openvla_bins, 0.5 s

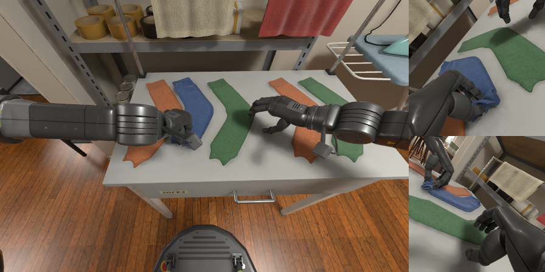R 171 -42 502, -35 27 90, -68 -73 -4, 47, tips 15 16 125, 21 78 125, 4 78 125, -12 78 122, -28 80 110. L -62 5 502, 2 53 85, -38 79 -48, 6, tips 14 -33 125, 21 -54 126, 4 -53 126, -12 -49 122, -28 -52 109. Base. Head 0 46. Camera 1252, 0 -57 -82

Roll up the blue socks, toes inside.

128 128 128 128 128 128 126 128 128 128 128 128 128 128 128 128 128 128 128 128 128 128 129 127 128 128 128 128 0 131 109 119 126 139 123 129 133 125 128 128 128 128 129 128 128 128 128 128 128
